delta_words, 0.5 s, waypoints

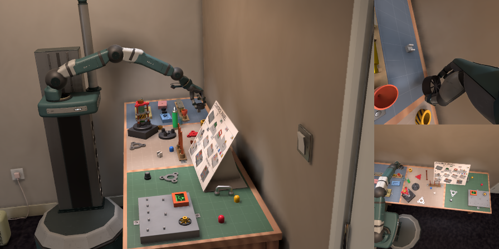R 44 776 2285, 22 93 -29, 79 0 61, 30, tips 15 16 124, 14 77 125, 6 45 64. Base. Camera 867, -1 36 93, 100 4 0

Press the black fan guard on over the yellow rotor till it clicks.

R right 6 up 115 near 50 tipaway 0 close 14t502529493i504472493m500500500 B500500500
